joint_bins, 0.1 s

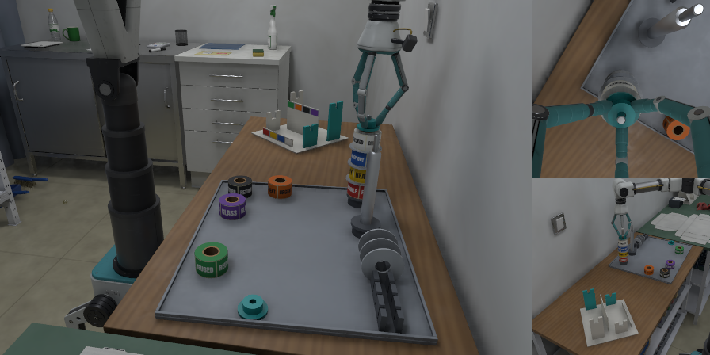R joints 92 33 -94 76 92 -88 -142, 691 -218 209, -2 0 -100, -100 -8 2, 23, tips 0 -18 198, 16 10 199, -15 10 199. Torso joints 424. Base. Camera 604 -1086 466, -14 90 -42, 99 16 1

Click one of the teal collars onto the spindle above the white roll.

127 127 128 126 127 129 127 55 128 128 128 128 128 128 128 128 128 128 128 128 128
